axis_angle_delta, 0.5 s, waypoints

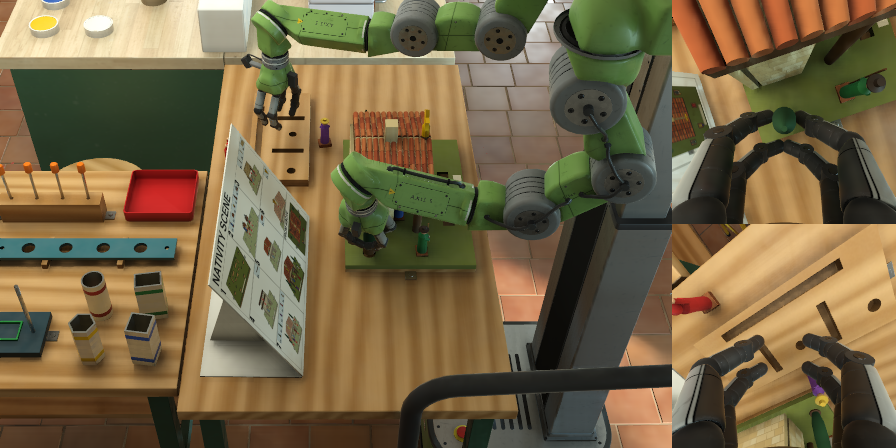R 594 -326 91, 0 -1 -100, -50 -86 1, 42, tips 18 -29 147, 18 29 147, -18 29 147, -18 -28 146. L 399 59 87, -11 -33 -94, -94 34 -1, 20, tips 19 18 146, 18 -18 146, -18 -6 142, -18 6 142. Base. Camera 476 1294 1383, -1 -70 -71, -100 0 1

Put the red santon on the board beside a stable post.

right position: 0.0 0.0 0.0; rotation: -0.33 -0.71 -0.63 0.2; gripper: 4.2; thumb: 0.0 0.1 0.0; index: 0.0 0.0 0.0; middle: 0.0 0.0 0.0; ring: 0.0 0.0 0.0
left position: 0.0 0.0 -1.3; rotation: 0.22 -0.37 -0.90 0.3; gripper: 0.6; thumb: 0.0 -1.5 -0.6; index: 0.0 2.1 -0.8; middle: 0.0 0.8 -0.4; ring: 0.0 -0.8 -0.4
base: 0.0 -0.1 0.0
